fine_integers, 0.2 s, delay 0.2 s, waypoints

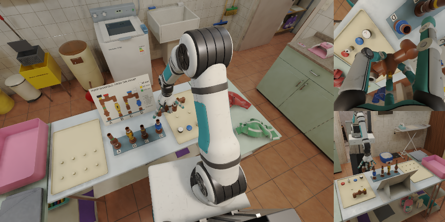R 547 60 219, 1 -1 -100, 98 19 1, 34, tips 0 -24 145, 100 -32 140, 15 21 146, -15 21 146, -98 -32 141. Base. Camera 13 173 978, 56 -12 -82, -20 -98 0
54654,5977,21855,19920,24113,-10,3413,0,-2392,14548,9963,-3235,14019,1514,2115,14589,-1465,2058,14613,-9790,-3178,14141,0,0,0

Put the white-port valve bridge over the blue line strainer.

50936,14364,25783,19797,24318,-14,1980,0,-618,13545,9986,-3254,14040,554,650,13739,-434,616,13763,-9921,-3228,14082,-24,39,0
